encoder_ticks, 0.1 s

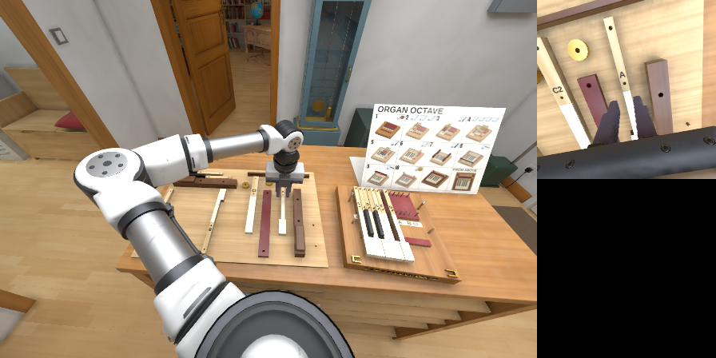R joints -57 102 92 117 80 83 -60, 678 -13 958, 1 0 -100, 2 -100 0, 21. Torso joints 666. Base. Camera 250 6 1459, 70 5 -71, 7 -100 0
1402,3208,3094,3374,2963,2991,1367,21,666,0,0,2048

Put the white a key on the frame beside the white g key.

1408,3184,3117,3377,2994,2980,1359,21,666,0,0,2048
